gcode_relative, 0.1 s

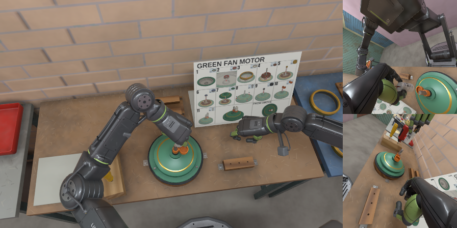R 448 -134 915, -1 0 -100, 35 94 0, 7, tips 18 31 106, 18 63 108, 7 43 74, -9 40 66, -21 39 60. L 436 109 1038, 16 -20 -97, 72 69 -3, 11, tips 15 -28 124, 15 -63 125, 7 -46 63, -10 -43 56, -22 -42 51. Base. Camera 139 171 1799, 45 -6 -89, -13 -99 0

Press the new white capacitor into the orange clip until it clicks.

T1 G91 G1 X0.0 Y0.0 Z0.0 A0.0 B0.0 C0.0 S7.2
T2 G91 G1 X0.7 Y-6.1 Z-6.6 A0.0 B0.1 C-2.5 S0.0
